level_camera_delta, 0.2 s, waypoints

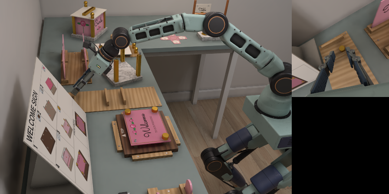R -241 693 1051, -62 78 -8, 0 10 100, 38. Base. Camera 761, 3 57 82, 100 -6 0

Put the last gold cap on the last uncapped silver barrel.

R494504503509484504500 B500500500
